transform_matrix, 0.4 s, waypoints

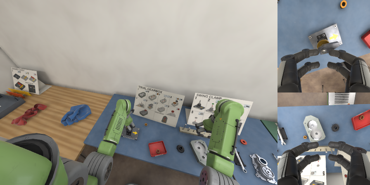R 486 -307 230, 0 0 -100, 0 100 0, 22, tips 18 -19 131, 18 19 130, -18 19 130, -18 -19 131. L 467 203 125, 0 0 -100, -41 -91 0, 21, tips 18 19 130, 18 -19 131, -18 -17 130, -18 17 130. Base. Camera 114 20 838, 72 18 -67, 24 -97 0
right matrix: -1.000 0.000 -0.002 0.486 0.000 1.000 0.000 -0.307 0.002 0.000 -1.000 0.230; gripper: 0.022; thumb: 0.018 -0.019 0.131; index: 0.018 0.019 0.130; middle: -0.018 0.019 0.130; ring: -0.018 -0.019 0.131
left matrix: 0.913 -0.409 0.000 0.467 -0.409 -0.913 -0.004 0.203 0.001 0.003 -1.000 0.125; gripper: 0.021; thumb: 0.018 0.019 0.130; index: 0.018 -0.019 0.131; middle: -0.018 -0.017 0.130; ring: -0.018 0.017 0.130
base: 0.000 0.000 0.000

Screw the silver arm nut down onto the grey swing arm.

right thumb: 0.018 -0.020 0.131; ring: -0.018 -0.019 0.130
left matrix: 0.970 0.243 0.005 0.466 0.243 -0.970 0.003 0.191 0.005 -0.001 -1.000 0.124; gripper: 0.020; index: 0.018 -0.018 0.130
